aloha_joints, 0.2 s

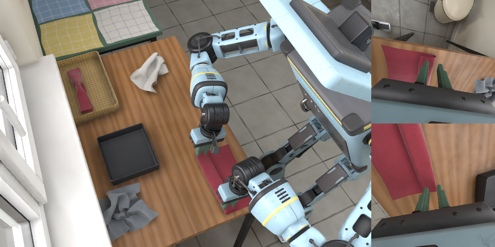R joints 96 32 -79 113 60 -93 -12, 473 -109 52, 19 0 -98, 98 -1 19, 20. L joints 101 32 -86 113 63 -89 -10, 474 104 51, 19 0 -98, 98 0 19, 21. Torso joints 379. Base. Camera 771 449 1148, -22 -52 -83, -92 39 0
[1.762, 0.554, -1.497, 1.964, 1.102, -1.553, -0.177, 0.19, 1.667, 0.563, -1.383, 1.979, 1.052, -1.626, -0.208, 0.18, 0.379, 0.000, 0.000, 0.000]

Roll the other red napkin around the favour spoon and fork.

[1.762, 0.554, -1.495, 1.958, 1.108, -1.552, -0.184, 0.19, 1.667, 0.563, -1.381, 1.978, 1.055, -1.625, -0.211, 0.18, 0.379, 0.000, 0.000, 0.000]
